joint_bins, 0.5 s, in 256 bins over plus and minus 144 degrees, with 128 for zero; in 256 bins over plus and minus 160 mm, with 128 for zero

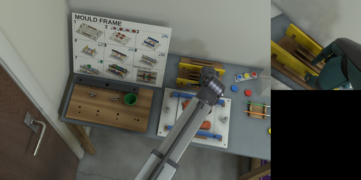R joints 24 81 234 19 -47 -32, 808 -268 41, 1 0 -100, 100 0 1, 1, tips 21 34 122, 21 71 124, 5 29 74, -8 27 70, -17 29 63. Torso joints 672. Base. Camera 165 -93 1318, 40 8 -92, 18 -98 -1

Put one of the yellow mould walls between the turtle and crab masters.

128 127 130 128 129 128 3 128 128 128 128 128 128 128 128 128 128 128 128 128 128 128 128 128 128 128
